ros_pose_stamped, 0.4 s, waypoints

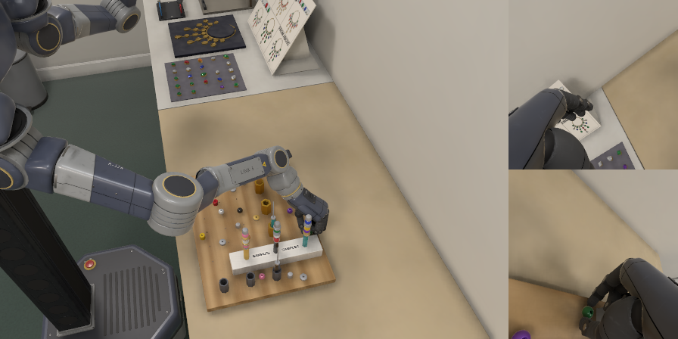R 665 -234 35, -10 -23 -97, 92 -40 0, 6, tips 15 32 124, 15 63 126, 6 43 74, -10 40 66, -22 39 60. L 505 339 417, 0 0 -100, -100 0 0, 96, tips 15 12 123, 21 -106 124, 4 -106 125, -13 -107 122, -28 -104 102. Base. Camera 390 -814 974, 15 65 -74, 97 -23 -1
right_pose: {position: {x: 0.6651, y: -0.2336, z: 0.0353}, orientation: {x: 0.831, y: 0.542, z: -0.104, w: 0.068}}
right_gripper: {position: 0.0059}
right_thumb: {thumb_x: 0.0146, thumb_y: 0.0324, thumb_z: 0.1245}
right_index: {index_x: 0.0151, index_y: 0.0631, index_z: 0.1255}
right_middle: {middle_x: 0.0063, middle_y: 0.0434, middle_z: 0.0739}
right_ring: {ring_x: -0.0097, ring_y: 0.0402, ring_z: 0.0658}
right_little: {little_x: -0.0216, little_y: 0.0391, little_z: 0.0598}
left_pose: {position: {x: 0.5048, y: 0.3388, z: 0.4167}, orientation: {x: 0.707, y: -0.707, z: -0.001, w: 0.001}}
left_gripper: {position: 0.0960}
left_thumb: {thumb_x: 0.0151, thumb_y: 0.0120, thumb_z: 0.1231}
left_index: {index_x: 0.0211, index_y: -0.1057, index_z: 0.1242}
left_middle: {middle_x: 0.0040, middle_y: -0.1062, middle_z: 0.1253}
left_ring: {ring_x: -0.0125, ring_y: -0.1069, ring_z: 0.1215}
left_little: {little_x: -0.0281, little_y: -0.1044, little_z: 0.1022}
base: {forward: 0.0000, left: 0.0000, turn_left: 0.000}

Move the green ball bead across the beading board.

right_pose: {position: {x: 0.6651, y: -0.2334, z: 0.0409}, orientation: {x: 0.831, y: 0.542, z: -0.104, w: 0.067}}
right_gripper: {position: 0.0000}
right_thumb: {thumb_x: 0.0156, thumb_y: 0.0373, thumb_z: 0.1245}
right_index: {index_x: 0.0161, index_y: 0.0581, index_z: 0.1255}
right_middle: {middle_x: 0.0061, middle_y: 0.0435, middle_z: 0.0742}
right_ring: {ring_x: -0.0098, ring_y: 0.0401, ring_z: 0.0662}
right_little: {little_x: -0.0213, little_y: 0.0397, little_z: 0.0593}
left_pose: {position: {x: 0.5050, y: 0.3385, z: 0.4167}, orientation: {x: 0.707, y: -0.707, z: -0.001, w: 0.001}}
base: {forward: 0.0001, left: 0.0001, turn_left: 0.000}
